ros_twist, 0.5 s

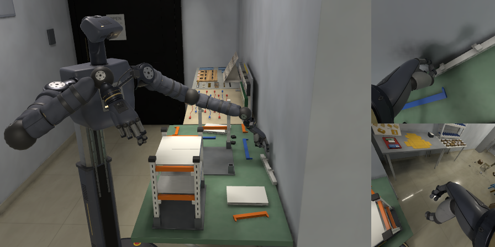R 532 -210 475, 1 28 -96, 94 -32 -8, 40, tips 15 20 125, 24 74 125, 6 75 125, -10 40 67, -22 39 59. L 462 687 72, -12 -13 -98, -69 -70 18, 0, tips 33 -78 94, 28 -110 122, 6 -40 64, -10 -37 60, -21 -38 55. Base. Camera 1324 -850 903, -63 69 -36, 75 66 -4

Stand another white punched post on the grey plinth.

right_twist: {linear: {x: 0.000, y: 0.000, z: 0.000}, angular: {x: 0.00, y: 0.00, z: 0.00}}
right_gripper: {position: 0.039}
right_thumb: {thumb_x: 0.000, thumb_y: 0.000, thumb_z: 0.000}
right_index: {index_x: 0.000, index_y: 0.000, index_z: 0.000}
right_middle: {middle_x: 0.000, middle_y: 0.000, middle_z: 0.000}
right_ring: {ring_x: 0.000, ring_y: 0.000, ring_z: 0.000}
right_little: {little_x: 0.000, little_y: 0.000, little_z: 0.000}
left_twist: {linear: {x: -0.003, y: 0.000, z: -0.084}, angular: {x: 0.00, y: 0.00, z: 0.00}}
left_gripper: {position: 0.000}
left_thumb: {thumb_x: 0.000, thumb_y: 0.000, thumb_z: 0.000}
left_index: {index_x: 0.000, index_y: 0.000, index_z: 0.000}
left_middle: {middle_x: 0.000, middle_y: 0.000, middle_z: 0.000}
left_ring: {ring_x: 0.000, ring_y: -0.002, ring_z: 0.000}
left_little: {little_x: 0.000, little_y: 0.000, little_z: 0.000}
cmd_vel: {linear: {x: 0.000, y: 0.000}, angular: {z: 0.000}}
